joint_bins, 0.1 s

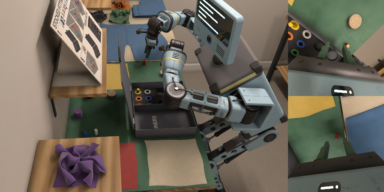R joints 143 78 -92 120 -87 92 -137, 465 -386 86, 21 0 -98, 0 -100 0, 45. L joints 132 -8 -76 97 89 -93 43, 373 -159 102, 11 -19 -98, -89 -46 -1, 42. Torso joints 260. Base. Camera 678 1140 1126, -10 -73 -67, -99 10 3

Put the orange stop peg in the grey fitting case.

128 128 128 128 128 128 128 103 128 126 129 129 129 128 122 97 128 128 128 128
